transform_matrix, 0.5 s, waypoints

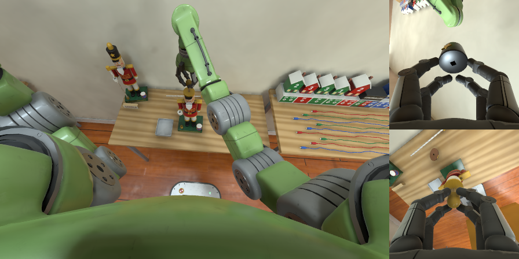R 572 71 424, 0 0 -100, -44 -90 0, 9, tips 18 -13 146, 18 12 145, -18 11 145, -18 -12 146. L 433 235 877, 74 -61 -30, 58 79 -20, 51, tips 18 32 147, 18 -36 146, -18 -11 142, -18 11 142. Base. Camera 96 8 934, 43 3 -90, 8 -100 0
right matrix: 0.897 -0.441 -0.002 0.572 -0.441 -0.897 -0.002 0.071 -0.001 0.002 -1.000 0.424; gripper: 0.009; thumb: 0.018 -0.013 0.146; index: 0.018 0.012 0.145; middle: -0.018 0.011 0.145; ring: -0.018 -0.012 0.146
left matrix: -0.357 0.576 0.735 0.433 0.026 0.793 -0.609 0.235 -0.934 -0.198 -0.298 0.877; gripper: 0.051; thumb: 0.018 0.032 0.147; index: 0.018 -0.036 0.146; middle: -0.018 -0.011 0.142; ring: -0.018 0.011 0.142
base: 0.000 0.000 0.000

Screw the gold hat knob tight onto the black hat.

right matrix: 0.555 -0.832 -0.005 0.572 -0.832 -0.555 -0.002 0.071 -0.001 0.005 -1.000 0.423; gripper: 0.024; thumb: 0.018 -0.019 0.147; index: 0.018 0.019 0.146; middle: -0.018 0.020 0.146; ring: -0.018 -0.019 0.146
left matrix: -0.356 0.576 0.736 0.432 0.026 0.793 -0.609 0.235 -0.934 -0.198 -0.298 0.878; gripper: 0.038; thumb: 0.018 0.018 0.144; index: 0.020 -0.017 0.142; middle: -0.018 -0.010 0.142
base: 0.001 0.000 0.000
